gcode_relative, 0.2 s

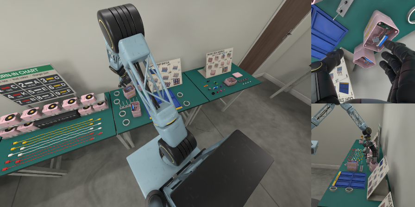R 765 -70 987, 15 -29 -94, 89 45 1, 97, tips 0 -61 176, 30 58 178, 0 58 178, -30 58 178. Camera 1 161 1696, 50 -34 -80, -57 -82 0

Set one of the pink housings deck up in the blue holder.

G91 G1 X18.6 Y13.2 Z-8.0 A-2.1 B-0.8 C-7.2 S96.6
